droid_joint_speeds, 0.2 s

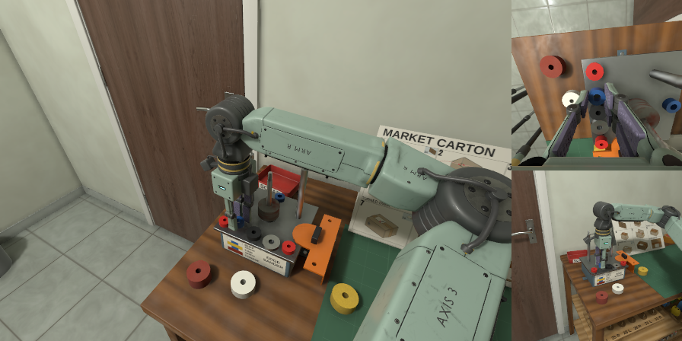R joints 29 105 -75 114 -71 97 9, 592 218 126, 0 0 -100, 98 -19 0, 26. Torso joints 618. Base. Head 22 35. Camera 238 32 544, 76 30 -58, 37 -93 0

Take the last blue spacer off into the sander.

[-0.02, -0.16, -0.10, 0.09, -0.18, -0.03, -0.11, 0.81, 0.006, 0.000, 0.000, 0.00, 0.00, 0.00]
